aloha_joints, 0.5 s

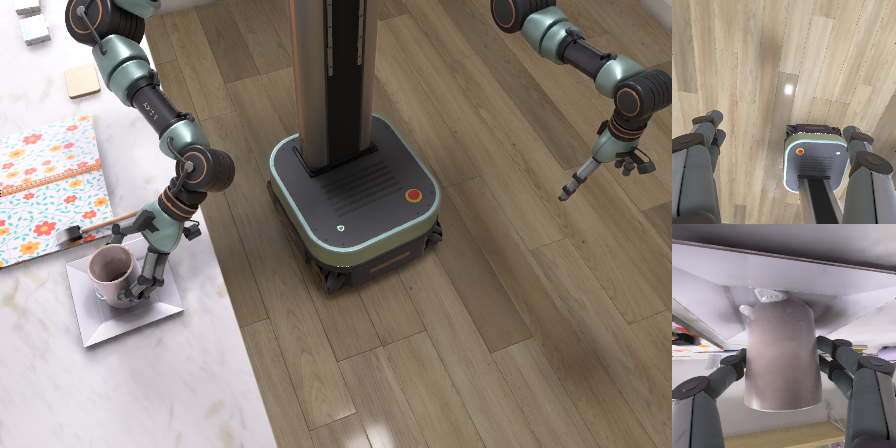R joints -20 56 105 -1 -87 12, 367 -649 801, 11 -80 -59, 99 14 0, 67, tips 0 -44 145, 12 40 146, -12 39 146. L joints 24 0 77 0 -101 90, 545 237 715, 0 0 -100, 0 -100 0, 126, tips 0 75 145, 12 -74 147, -12 -74 147. Torso joints 650. Camera 957 -555 1685, -48 25 -84, 47 88 0
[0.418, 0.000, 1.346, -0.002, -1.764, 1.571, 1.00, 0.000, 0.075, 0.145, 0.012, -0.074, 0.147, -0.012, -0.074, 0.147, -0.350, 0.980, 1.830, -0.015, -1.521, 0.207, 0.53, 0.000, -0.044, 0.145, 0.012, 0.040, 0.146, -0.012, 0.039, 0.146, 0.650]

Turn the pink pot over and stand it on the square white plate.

[0.418, 0.000, 1.347, -0.001, -1.763, 1.571, 1.00, 0.000, 0.075, 0.145, 0.012, -0.074, 0.147, -0.012, -0.074, 0.147, -0.349, 0.978, 1.828, -0.018, -1.519, 0.207, 0.56, 0.000, -0.047, 0.145, 0.012, 0.043, 0.146, -0.012, 0.042, 0.146, 0.650]
